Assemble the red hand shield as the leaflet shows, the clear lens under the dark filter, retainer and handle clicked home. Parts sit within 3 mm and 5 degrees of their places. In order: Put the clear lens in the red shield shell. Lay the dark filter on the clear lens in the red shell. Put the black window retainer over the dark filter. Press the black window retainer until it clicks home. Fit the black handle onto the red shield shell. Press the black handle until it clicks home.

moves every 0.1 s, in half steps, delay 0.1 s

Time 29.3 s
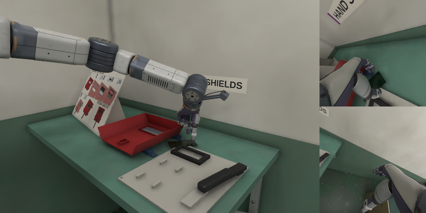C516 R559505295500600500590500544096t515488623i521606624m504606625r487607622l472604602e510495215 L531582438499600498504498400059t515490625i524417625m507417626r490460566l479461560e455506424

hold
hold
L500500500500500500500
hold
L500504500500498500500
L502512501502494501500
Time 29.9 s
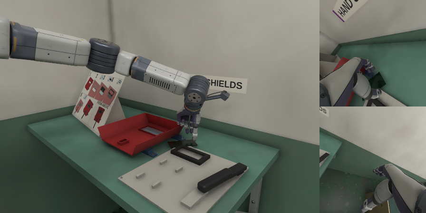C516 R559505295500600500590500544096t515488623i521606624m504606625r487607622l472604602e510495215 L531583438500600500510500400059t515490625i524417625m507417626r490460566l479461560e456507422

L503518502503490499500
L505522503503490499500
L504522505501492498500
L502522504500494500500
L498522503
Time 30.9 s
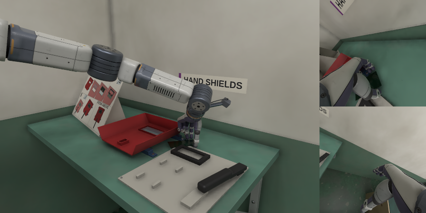C516 R558505295500600500590500544096t515488623i521606624m504606625r487607622l472604602e510495215 L532589439500600501518501402059t514490624i524417625m507417626r490460566l479461560e459512416

hold
L502504501502492501500m500501500
L503498502502484501500t501494500i500503500m500503499r500500499l500500499
Lt502489500i500505500m500505499r500500497l501500497
L503500499t501485499i499508500m500508499
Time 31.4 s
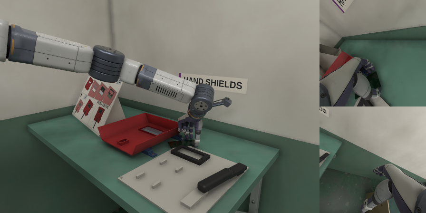C516 R559505295500600500590500544096t515488623i521606624m504606625r487607622l472604602e510495215 L533589439500600501525501403053t515487624i524418625m507419625r490460565l478461559e460513414

L500506500t500503500i500499500m500499500r500500501l500500501
L500510500m500496501
L500510500t499509500
hold
Lt500502500
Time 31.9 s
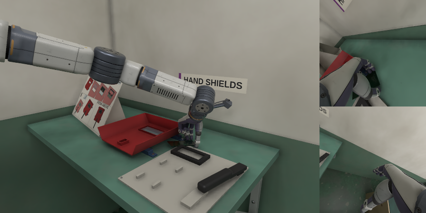C516 R559505295500600500590500544096t515488623i521606624m504606625r487607622l472604602e510495215 L533591439500600502525502403053t515487624i524419625m507418626r490460566l478461560e461514412

hold
Lt500502501
L499502502
L496504502t500503500
L494504501
hold
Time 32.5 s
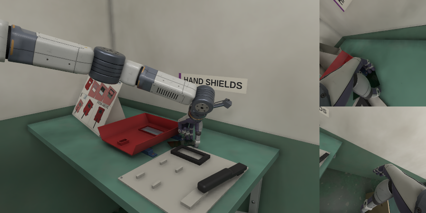C516 R559505295500600500590500544096t515488623i521606624m504606625r487607622l472604602e510495215 L533590440500600501525501403054t515487625i524419625m507419625r490460566l478461560e461514413

hold
Lm499498500
Lt499495500i500505500m499505500
hold
Li500505500m500505500
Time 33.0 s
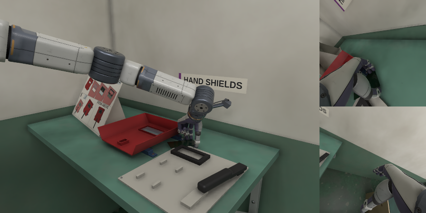C516 R559505295500600500590500544096t515488623i521606624m504606625r487607622l472604602e510495215 L532591439500600501525501403051t516488624i524421625m506422625r490460566l478461560e460514414

Lt499499500i500501500m500501500
Lt499494500i500502500m500503499l501500499
Lt500488499i500504500m500505499r500500497l501500497
Lt500484498i499506499m500507498
Lr500500497l501500497
L501500503t500484498i499507499m500508498r500500497l501500498
L502494504l500500498
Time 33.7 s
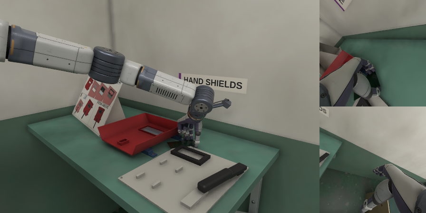C516 R559505295500600500590500544096t515488623i521606624m504606625r487607622l472604602e510495215 L532590439500600501525501403047t516486624i523424625m506424625r490460563l479461557e460514414

L507488504r500500497l500500498
L512484503i500507499l500500498
L518484502r500499497l500499498
L521484504
L517488504
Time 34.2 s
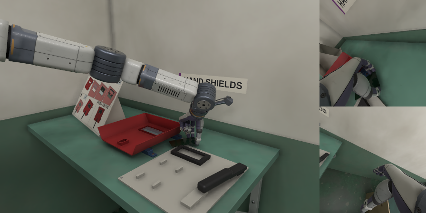C516 R559505296500600500590500544096t515488623i521606624m504606625r487607622l472604602e510495215 L535588440500600501525501403047t515486624i524425625m506424625r491460559l479460553e462513412

Lt501484498r499499499l500499499
hold
hold
Lr500499499l500499499
L501496498
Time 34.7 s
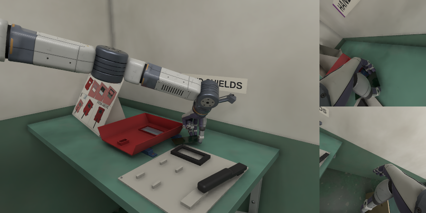C516 R559505296500600500590500544096t515488623i521606624m504606625r487607622l472604602e510495215 L537586441500600501525501403046t515485624i524425625m506424625r490458557l478459552e464513409

L511480490
L520458480e513472487
L520434473500508500500
L511422476498518499500
L487438491497530498500
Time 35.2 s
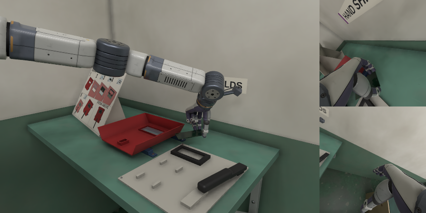C516 R559505295500600500590500544096t515488623i521606624m504606625r487607622l472604602e510495215 L540577437500600502522502402046t515485624i524425625m506424625r490458556l478458551e465508408

L460462510497536498500
L444484523496538499500
L439494527494540498500e419474588
L439500527494540498500
L438502526496540499500
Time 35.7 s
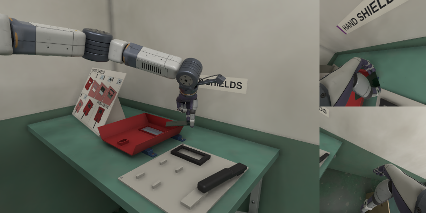C516 R559505296500600500590500544096t515488623i521606624m504606625r487607622l472604602e510495215 L529570440502600498490498401046t516485624i524425625m506424625r490458556l478458551e449498430

L435502530496540499500
L434504531496540499500
L434508531496538499500
L434512531496540499500t502484498r500499500e408494538
L436516532494540501500e413490531
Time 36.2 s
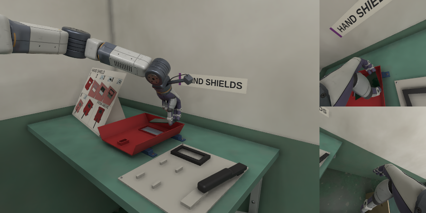C516 R559505296500600500590500544096t515488623i521606624m504606625r487607622l472604602e510495215 L513571447501600494456495410046t516485624i524425625m506424625r490458556l478458551e426496446

L438520533494538501500
L453532524496528499500
L470538516497518501500
L484530506
hold
